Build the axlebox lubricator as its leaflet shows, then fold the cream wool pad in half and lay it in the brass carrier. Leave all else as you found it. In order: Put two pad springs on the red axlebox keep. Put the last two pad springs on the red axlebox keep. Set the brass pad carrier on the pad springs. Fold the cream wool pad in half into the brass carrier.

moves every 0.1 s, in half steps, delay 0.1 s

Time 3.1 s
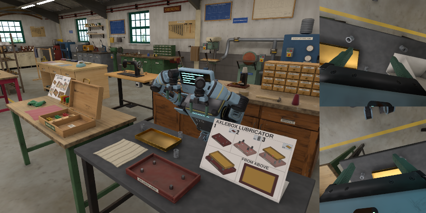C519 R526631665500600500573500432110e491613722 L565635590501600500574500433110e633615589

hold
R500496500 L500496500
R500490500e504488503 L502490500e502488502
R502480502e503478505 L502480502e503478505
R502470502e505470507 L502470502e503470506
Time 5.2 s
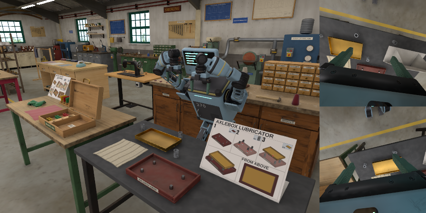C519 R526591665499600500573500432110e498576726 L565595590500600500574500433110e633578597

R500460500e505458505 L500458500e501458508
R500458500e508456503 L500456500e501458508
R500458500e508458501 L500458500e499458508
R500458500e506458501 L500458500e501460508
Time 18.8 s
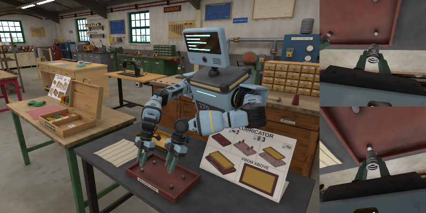C519 R471669500477594475573500432030e501601587 L509658465471594482553500415031e599588462

L502546500500498500500
L502522500
hold
L500500500
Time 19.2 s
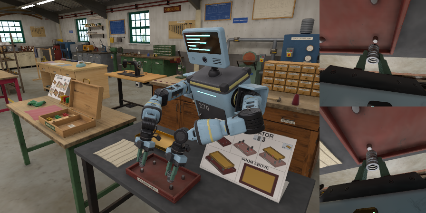C519 R471669500477594475573500432030e501601587 L510669465471594481554500416031e598593462

hold
R500502500 L500502500
R499516504 L502516500
R497530506 L506530499
R497540506 L504538499
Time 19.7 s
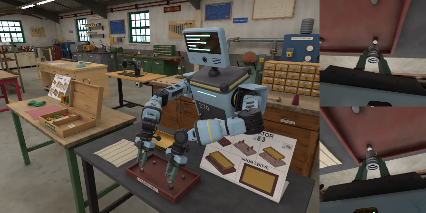C519 R471670500477594475573500432030e501602587 L510670465471594481554500416031e597594462

R498538502 L502538500e496512501
R498536500 L502534500e494510503
R498528500 L500526500
R500514500 L500514500
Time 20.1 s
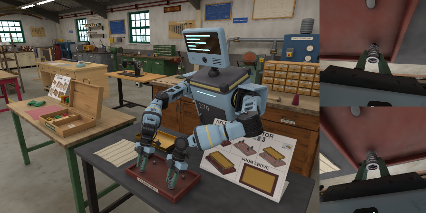C519 R470679501477594475573500432030e503608586 L510679465471594481554500416031e596597463

hold
L500502500
hold
R500504502500500500518 L500502500500500500517
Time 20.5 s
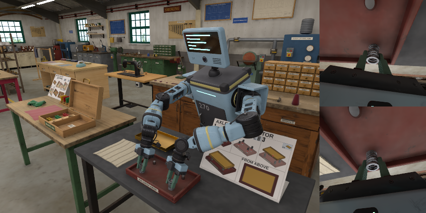C519 R470680501477594475573500432030e503608586 L511680465471594481554500416031e596598463

hold
hold
hold
hold
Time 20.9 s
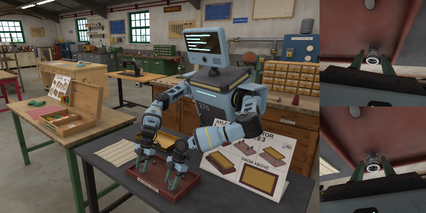C519 R470680501477594475573500432048e503608586 L511680465471594481554500416048e596598463

hold
hold
R500468500 L500468500
R499438504500500500508 L501438504500500500508
R498428532502502498500 L504428529
